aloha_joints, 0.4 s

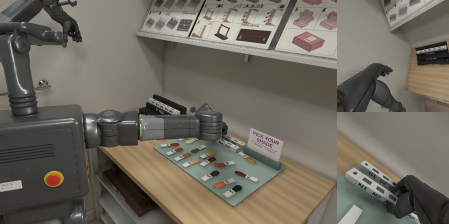R joints 99 101 -107 80 49 -51 70, 318 -792 31, 5 -12 -99, 33 -94 13, 14, tips 15 25 124, 15 65 126, 7 44 74, -10 40 66, -22 39 60. L joints 136 -9 -70 39 89 -90 25, 511 -123 508, 7 -4 -100, -86 50 -8, 96, tips 15 12 123, 21 -106 124, 4 -106 125, -13 -107 122, -28 -104 102. Torso joints 223. Base. Camera -660 -179 650, 87 -30 -39, -31 -95 3
[2.372, -0.154, -1.219, 0.681, 1.551, -1.566, 0.430, 1.00, 0.015, 0.012, 0.123, 0.021, -0.106, 0.124, 0.004, -0.106, 0.125, -0.013, -0.107, 0.122, -0.028, -0.104, 0.102, 1.720, 1.771, -1.874, 1.401, 0.861, -0.892, 1.222, 0.15, 0.015, 0.025, 0.124, 0.015, 0.065, 0.126, 0.007, 0.044, 0.074, -0.010, 0.040, 0.066, -0.022, 0.039, 0.060, 0.223, 0.000, 0.000, 0.000]

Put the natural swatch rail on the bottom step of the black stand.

[2.372, -0.154, -1.218, 0.681, 1.551, -1.566, 0.430, 1.00, 0.015, 0.012, 0.123, 0.021, -0.106, 0.124, 0.004, -0.106, 0.125, -0.013, -0.107, 0.122, -0.028, -0.104, 0.102, 1.721, 1.772, -1.870, 1.402, 0.862, -0.896, 1.218, 0.00, 0.016, 0.039, 0.121, 0.016, 0.054, 0.121, 0.007, 0.044, 0.071, -0.010, 0.040, 0.062, -0.020, 0.040, 0.056, 0.223, 0.000, 0.000, 0.000]
